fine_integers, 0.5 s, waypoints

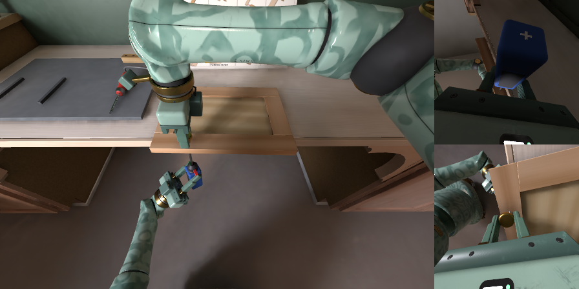R 516 74 810, 0 1 -100, 100 0 0, 31. L 522 76 633, 42 -72 55, 87 50 0, 42. Base. Head 0 53. Camera 273 0 1101, 60 0 -80, 0 -100 0
51645,7363,80980,-22114,-22220,-26,3050,52151,7556,63290,5137,8891,-9566,4179,0,0,0,1,9218

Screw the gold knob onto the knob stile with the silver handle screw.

51983,7440,84133,-22108,-22224,-49,0,52080,7497,63233,5195,8907,-9550,3128,4,-5,-2,-9,9223
